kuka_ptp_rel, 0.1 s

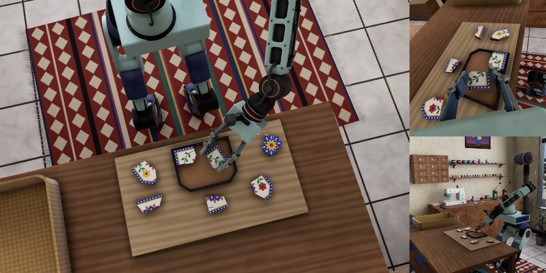R joints -85 62 -65 117 12 34 -94, 477 70 79, 35 -64 -69, -88 -48 0, 57. Torso joints 301. Camera 638 -12 1062, -23 7 -97, 27 96 1

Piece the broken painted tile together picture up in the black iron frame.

PTP_REL {A1 0.57, A2 1.58, A3 -0.07, A4 -2.80, A5 1.28, A6 4.92, A7 2.52}
GRIP(43.5)
SET_torso({t1 2.1})
